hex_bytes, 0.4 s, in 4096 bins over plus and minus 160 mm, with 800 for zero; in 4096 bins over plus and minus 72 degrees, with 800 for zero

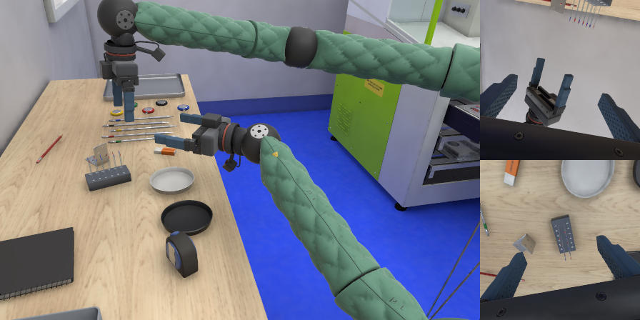R -271 351 831, -8 100 -4, 49 0 -87, 95. L -144 370 772, -95 0 33, -33 0 -95, 110. Camera 541, 1 51 86, 100 -2 0

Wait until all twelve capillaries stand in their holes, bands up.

82F80C7FA80080080000D8007FE801800800800000
